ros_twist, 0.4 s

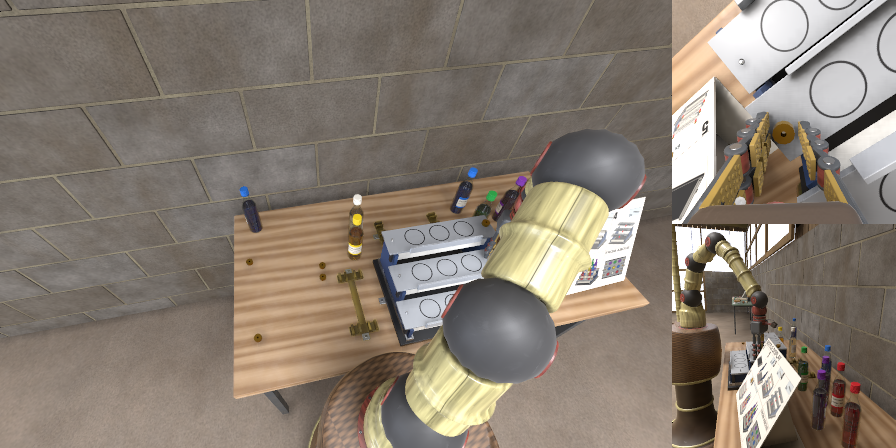R 254 -559 909, 0 0 -100, 80 61 0, 33. Base. Camera 40 146 1720, 55 -31 -77, -50 -87 0

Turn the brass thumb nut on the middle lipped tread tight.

twist: {linear: {x: -0.002, y: 0.002, z: 0.000}, angular: {x: 0.00, y: -0.01, z: 2.18}}
gripper: {position: 0.033}
cmd_vel: {linear: {x: 0.000, y: 0.000}, angular: {z: 0.000}}
